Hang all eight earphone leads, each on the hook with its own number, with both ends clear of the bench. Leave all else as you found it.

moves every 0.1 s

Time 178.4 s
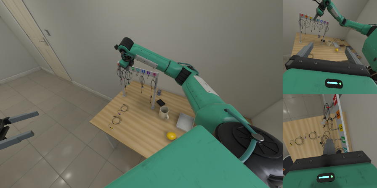C545 R474598406488590542551469580000e564577357 L403583289579514560562483423110e365614171 E471544

hold
hold
hold
R503500499
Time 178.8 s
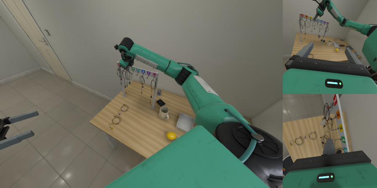C545 R474598406488590542551469580000e564577357 L403583289579514560562483423110e365614171 E471544

hold
hold
hold
hold
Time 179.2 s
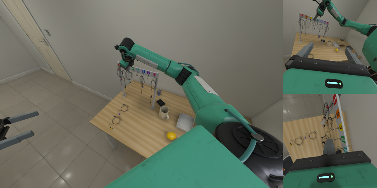C545 R474598406488590542551469580000e564577357 L403583289579514560562483423110e365614171 E471544

hold
hold
hold
hold
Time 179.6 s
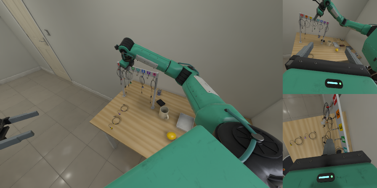C545 R474598406488590542551469580000e564577357 L403583289579514560562483423110e365614171 E471544

hold
hold
hold
hold
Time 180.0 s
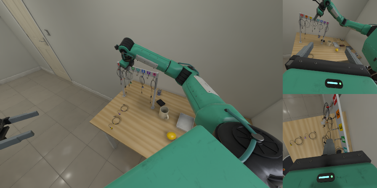C545 R474598406488590542551469580000e564577357 L403583289579514560562483423110e365614171 E471544

hold
hold
hold
hold
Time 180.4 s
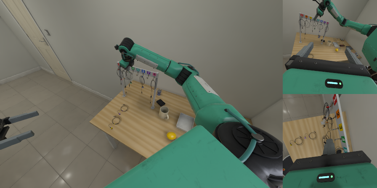C545 R474598406488590542551469580000e564577357 L403583289579514560562483423110e365614171 E471544

hold
hold
hold
R504495502
